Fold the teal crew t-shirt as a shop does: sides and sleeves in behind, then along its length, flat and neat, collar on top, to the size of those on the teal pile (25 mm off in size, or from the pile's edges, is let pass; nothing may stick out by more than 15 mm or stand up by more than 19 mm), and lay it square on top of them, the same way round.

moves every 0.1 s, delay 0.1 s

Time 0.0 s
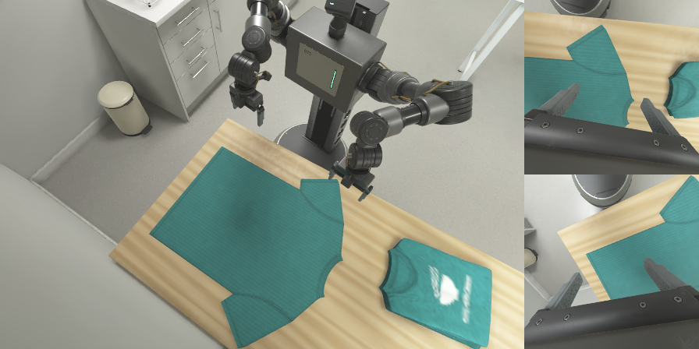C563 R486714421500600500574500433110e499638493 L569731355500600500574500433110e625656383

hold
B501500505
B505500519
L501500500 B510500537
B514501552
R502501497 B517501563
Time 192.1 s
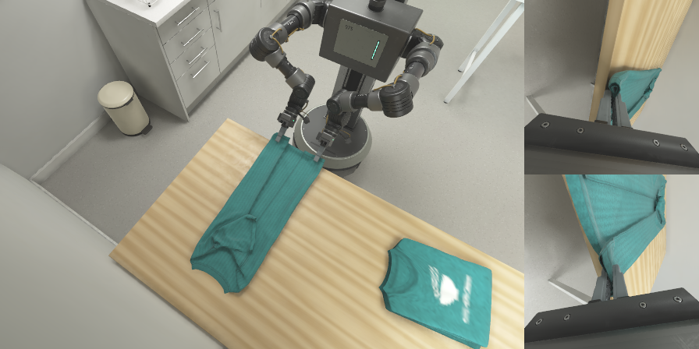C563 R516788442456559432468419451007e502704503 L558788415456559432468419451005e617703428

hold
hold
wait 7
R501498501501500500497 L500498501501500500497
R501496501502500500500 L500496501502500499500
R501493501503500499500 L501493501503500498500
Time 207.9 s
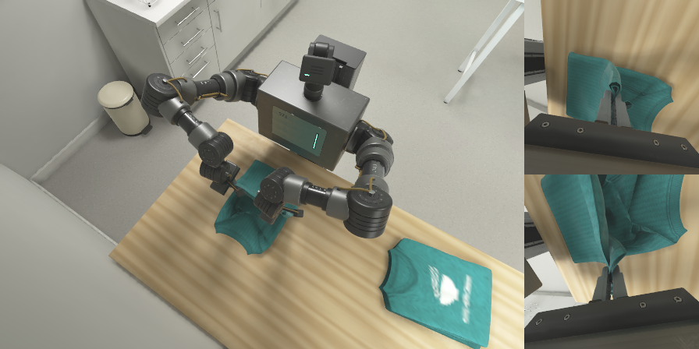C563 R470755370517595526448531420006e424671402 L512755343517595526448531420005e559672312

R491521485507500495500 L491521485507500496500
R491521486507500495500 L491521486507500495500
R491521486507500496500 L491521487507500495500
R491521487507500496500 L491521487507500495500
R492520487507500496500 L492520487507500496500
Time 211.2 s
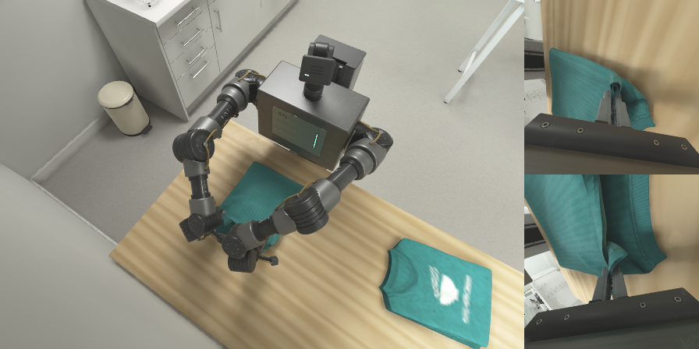C563 R459782352533579551457561434006e445695376 L500782325533579551457561433005e529696322

R500499500500500500510 L500499501501500500510
R501499501500500500505 L501499501500500500505
R501498501500500500512 L501498501500500500512
R501498501 L501498501
R500498500500500500507 L500498500500500500511
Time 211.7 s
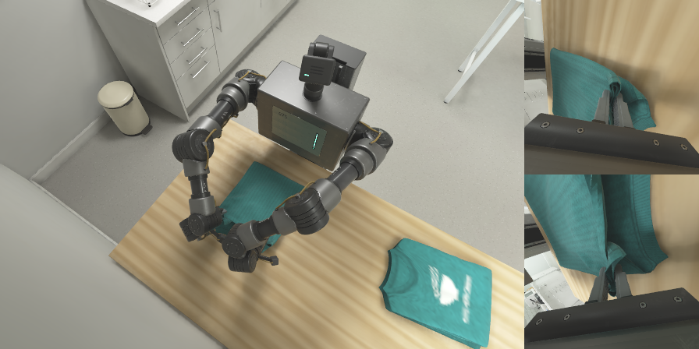C563 R459781352533579551457561434018e445694376 L501781326533579552457561434016e529696322

R500498499499500500500 L499498499499500500500
R498498498498500501500 L498498497497500501500
R497499496496500502500 L497499496496500502500
R496500494495500504503 L497500494495500503503
R495500492493500505500 L495500492494500504500
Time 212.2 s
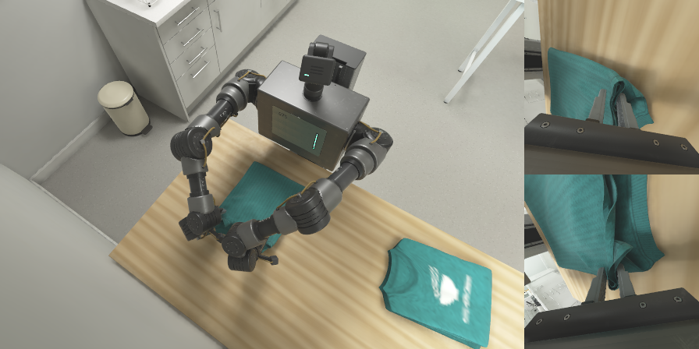C563 R458781351532581549456558432023e444693377 L500781324532581549456558432023e530694322

R494500490492500506500 L494500490492500506500
R493500489490500506500 L493500490490500507500
R493500488489500506500 L493500489489500507500
R493500488489500507500 L493500488489500507500
R493499489489500507500 L492499489489500507500
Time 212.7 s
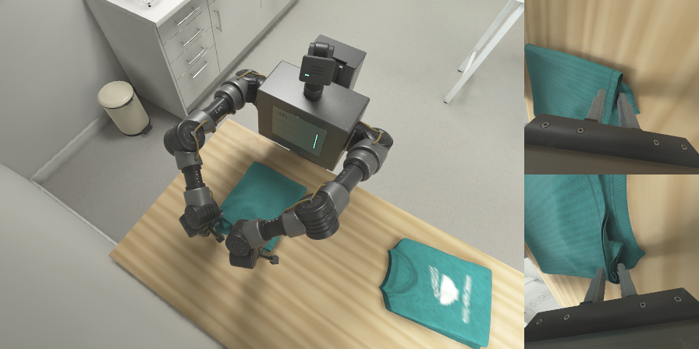C563 R455781346522591534450541423023e437690381 L496781319523591534450541424023e537691317

R493498489489500507500 L492498489489500508500
R494495490488500507500 L494496490489500507500
R495493492489500507500 L495493492489500507500
R496488495489500507503 L497488495489500507500
R499483498489500507500 L499482498489500507500
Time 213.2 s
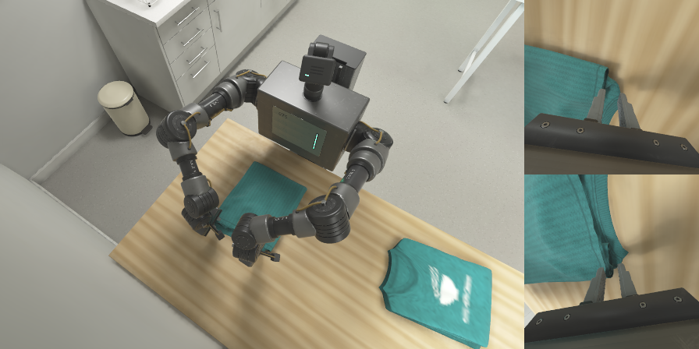C563 R452779342512598519447522418023e433686386 L494779315512597519447522418023e542688314

R502477503489500507507 L502477502489500507507
R505473507490500506500 L504473507490500507500e520473500
R507471511492500505505 L507471511492500505512
R508471515494500504500 L509470515494500504500
R509474516496500503505 L510474516496500502505
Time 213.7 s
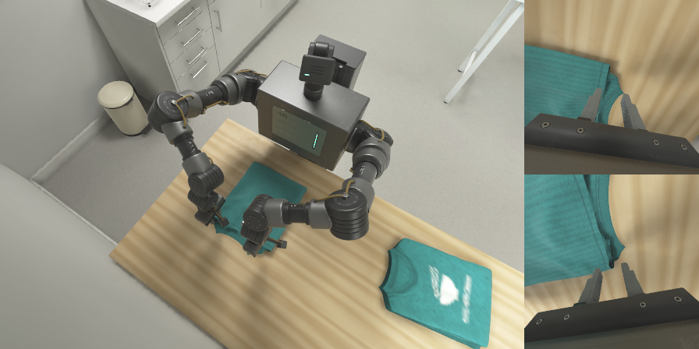C563 R454767344502600502446503416035e428676394 L495768317502600502446503416035e552677313

R509480515 L510481515
R508488511 L508488511500500500500
R504495506
hold
L500500500
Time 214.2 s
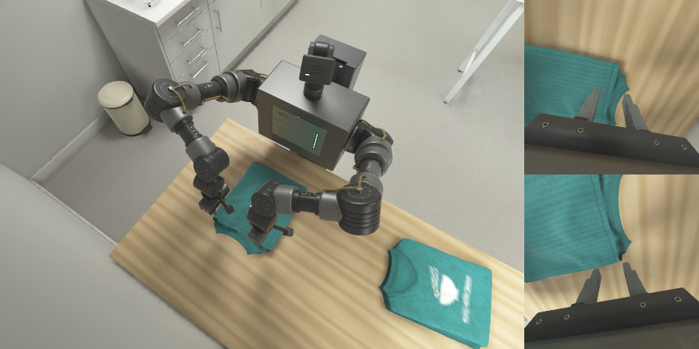C563 R457760349500600500446499416040e427669400 L499760322500600500445500416040e557670314

hold
hold
hold
B497500500
B487500500
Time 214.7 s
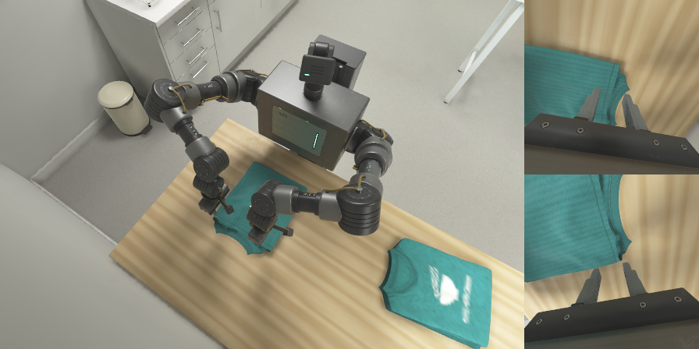C563 R457761350500600500446500416040e427669400 L499760323500600500445500416040e557670314

B474500500
B460500500
L502497504 B449500500
B441500500
B437500500
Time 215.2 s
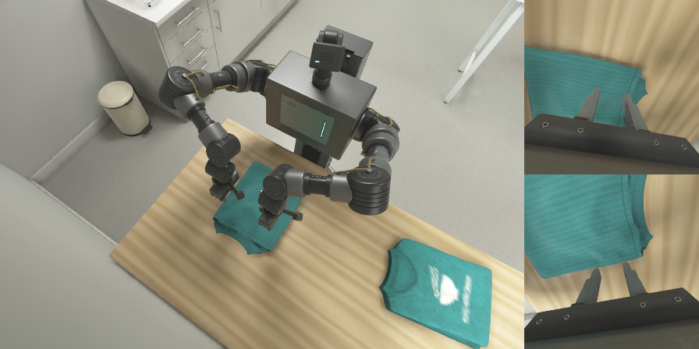C563 R467761365500600500446500416040e436669413 L509760338500600500445500416040e565670327

B437500500
B440500500
B446500500
B455500500
B468500500
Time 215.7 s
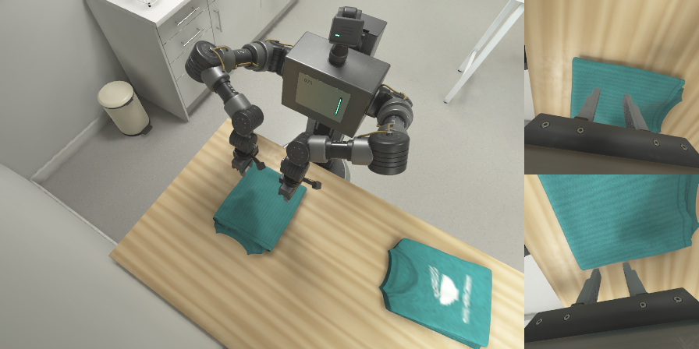C563 R485760393499600499446499416040e455669443 L527760366500600500445500416040e585670357

B482500500
hold
hold
hold
hold
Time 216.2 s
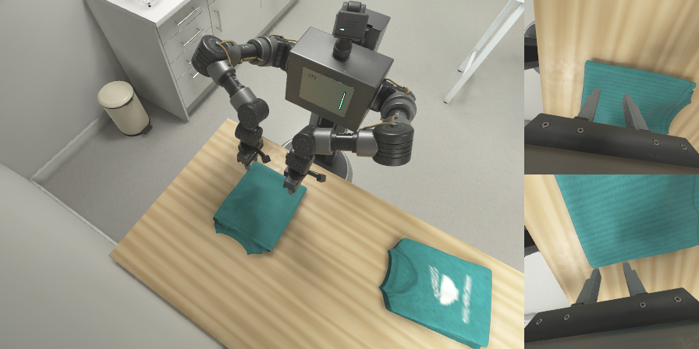C563 R487761396500600500446500416040e458669447 L529761369500600500445500416040e587670361

hold
hold
hold
hold
hold
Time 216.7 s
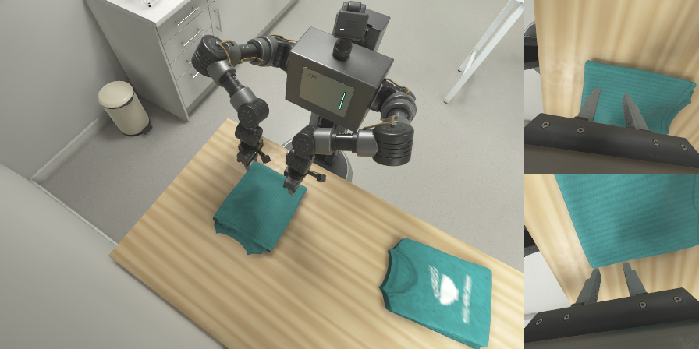C563 R487761396500600500446500416040e458669447 L529761369500600500445500416040e587670361

hold
R500500500500502500500 L500500500500502500500
R500502500500504500500 L500502500500504500500
R500503500500507500500 L500503501500507500500
R501504501500509500500 L500504502500510500500
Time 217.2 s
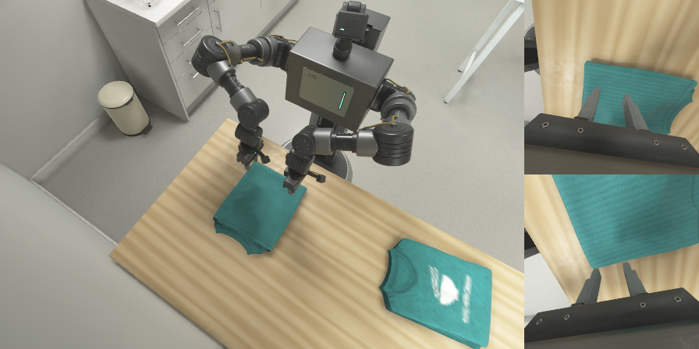C563 R487761396500600500441500419040e457670446 L529761369500600500442500419040e587670361

R501504501500513500500 L500504502500513500500
R501506501500516500500 L500506501500515500500
R501507501500518500500 L500507501500518500500
R502508501500519500500 L500508502500520500500
R502508502500521500500 L501508503500521500500
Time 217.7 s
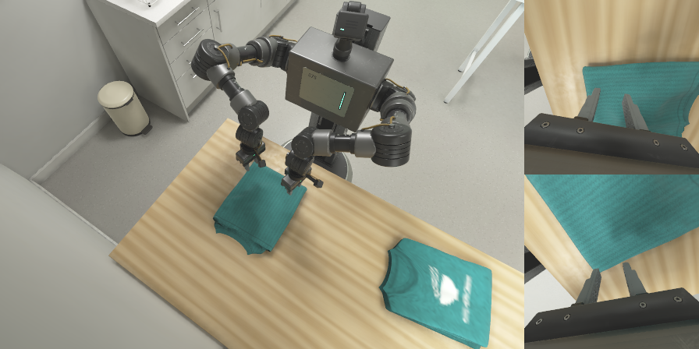C563 R488764397500600500423500437040e456673445 L529764370500600500422500437040e586671360

R501508502500521500500 L501508502500521500500
R501508501500521500500 L500508502500521500500
R501508501500521500503 L500508502500521500503e497499502
R502508501500521500500 L500508502500521500500e497498503
R501508502500521500500 L500507502500521500500
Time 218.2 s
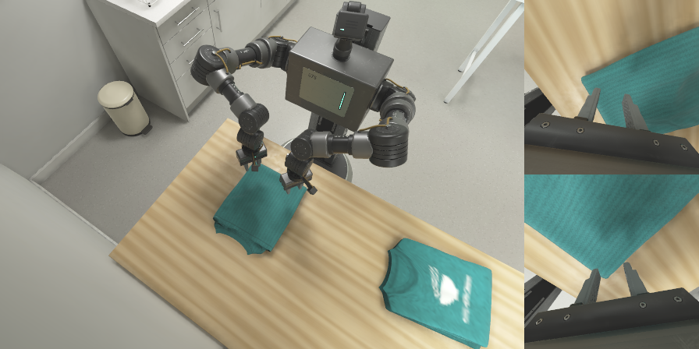C563 R488768397500600500405500468043e455677444 L529768371500600500405500468042e585672361

R501508502500521500500 L500507502500521500500
R501508502500521500500 L501508502500521500500
R501508501500521500500 L500508502500521500500
R501508501499521500500e499505498 L500508502500521500500
R502508501500521500500 L500508502500521501500
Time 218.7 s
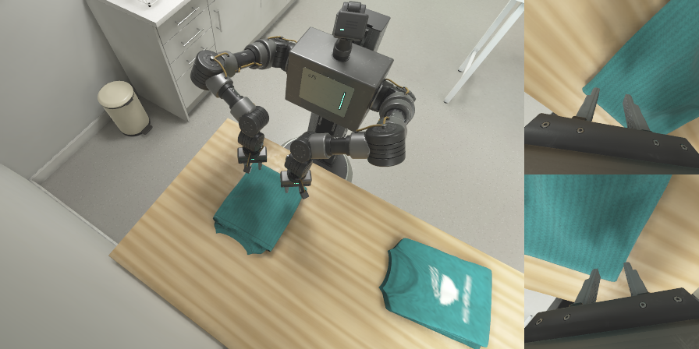C563 R489771398500600500400500500043e453681443 L529771372500600500400500500043e583672361

R502508502500521500500 L501508502500521501500
R502508501500521500500 L501508502500521500500
R501508501500520500500 L500508502500520500500
R501507501500519500500 L499507502500519500500
R500506501500517500500 L500506502500517500500e496499503
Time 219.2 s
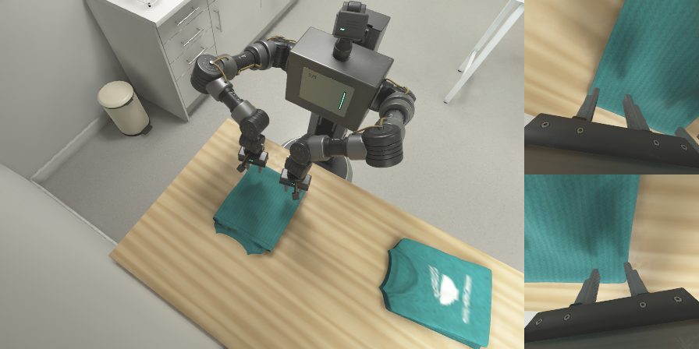C563 R490775398500600500406500534043e453684442 L529775373500600500406500534043e582673361

R501505501500515500500 L501505501500514500500
R501505501500512500500 L500505502500512500500
R501505501500509500500 L500506501500509500500
R501506501500506500500 L500507501500506500500
R501509501 L500508501
